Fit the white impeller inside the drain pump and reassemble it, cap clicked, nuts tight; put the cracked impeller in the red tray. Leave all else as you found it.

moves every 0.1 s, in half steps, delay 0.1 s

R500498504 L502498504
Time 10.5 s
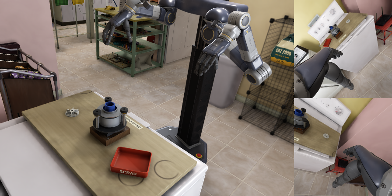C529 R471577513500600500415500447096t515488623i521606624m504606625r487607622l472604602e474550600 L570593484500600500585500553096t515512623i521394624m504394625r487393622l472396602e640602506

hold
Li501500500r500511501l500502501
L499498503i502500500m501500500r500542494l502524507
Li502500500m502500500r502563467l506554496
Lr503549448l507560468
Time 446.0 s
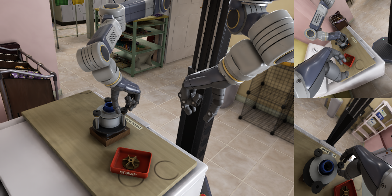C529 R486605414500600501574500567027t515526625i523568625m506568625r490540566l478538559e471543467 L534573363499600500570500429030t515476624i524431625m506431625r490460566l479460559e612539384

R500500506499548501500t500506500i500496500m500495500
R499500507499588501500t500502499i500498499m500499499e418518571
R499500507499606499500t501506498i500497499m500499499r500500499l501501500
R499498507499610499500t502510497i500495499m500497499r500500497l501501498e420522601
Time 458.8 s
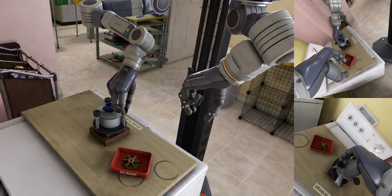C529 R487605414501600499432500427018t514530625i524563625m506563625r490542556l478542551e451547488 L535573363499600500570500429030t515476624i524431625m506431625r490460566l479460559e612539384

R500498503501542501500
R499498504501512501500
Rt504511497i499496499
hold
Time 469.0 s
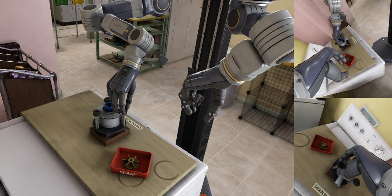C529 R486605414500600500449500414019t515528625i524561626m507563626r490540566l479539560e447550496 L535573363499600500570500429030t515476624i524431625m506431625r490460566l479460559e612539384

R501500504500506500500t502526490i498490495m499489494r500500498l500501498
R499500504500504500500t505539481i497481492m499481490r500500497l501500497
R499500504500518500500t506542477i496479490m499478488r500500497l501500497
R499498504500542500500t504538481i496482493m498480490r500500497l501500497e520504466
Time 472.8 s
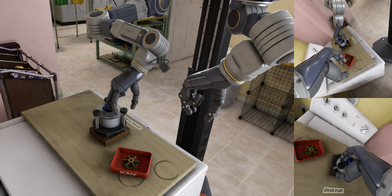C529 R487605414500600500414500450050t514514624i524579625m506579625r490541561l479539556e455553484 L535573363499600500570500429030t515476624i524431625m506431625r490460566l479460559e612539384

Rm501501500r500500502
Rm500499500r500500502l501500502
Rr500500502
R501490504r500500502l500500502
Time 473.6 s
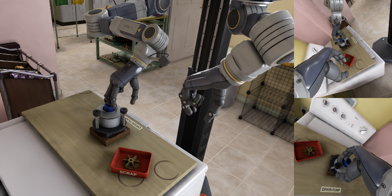C529 R484598417500600500415500448050t515514624i524579625m506580625r490541566l478539559e452551487 L535573363499600500570500429030t515476624i524431625m506431625r490460566l479460559e612539384

R455458568500492500500e452476568
R449462577500490500500
R449464579500488500500
R448466581500490500500e465484601
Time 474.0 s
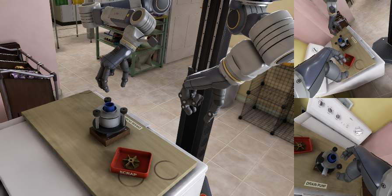C529 R474590432500600499419499442050t515514624i524579625m506580625r490540566l478539559e442547505 L534573363499600500570500429030t515476624i524431625m506431625r490460566l479460559e612539384

R448468581501490499500
R447468579501490499500
R447468579500490500500e492488622
R448472578500490500500
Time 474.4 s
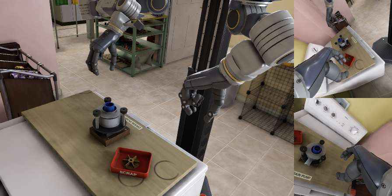C529 R462583449500600499424500435050t515514624i524579625m506580625r490540566l478539559e438545531 L535573363499600500570500429030t515476624i524431625m506431625r490460566l479460559e612539384

R452474574501490501500
R461478562501492501500
R470484544500494500500
R483490526
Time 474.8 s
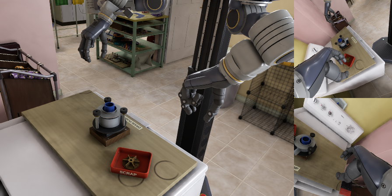C529 R453578463500600500428500431050t515514624i524579625m506580625r490540566l478539559e442545552 L534573363499600500570500429030t515476624i524431625m506431625r490460566l479460559e612539384

hold
hold
hold
hold
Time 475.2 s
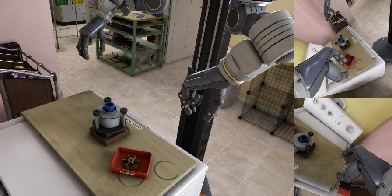C529 R452578464500600500428500430050t515514624i524579625m506580625r490540566l478539559e442545554 L534573363499600500570500429030t515476624i524431625m506431625r490460566l479460559e612539384

hold
hold
hold
hold
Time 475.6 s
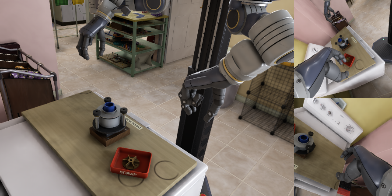C529 R452578464500600500428500431050t515514624i524579625m506580625r490540566l478539559e442545554 L534573363499600500570500429030t515476624i524431625m506431625r490460566l479460559e612539384

hold
hold
hold
hold
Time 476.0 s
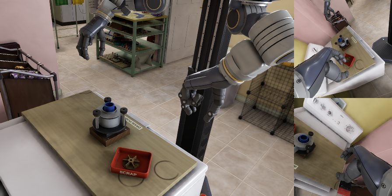C529 R452578464500600500428500431050t515514624i524579625m506580625r490540566l478539559e442545554 L534573363499600500570500429030t515476624i524431625m506431625r490460566l479460559e612539384

done
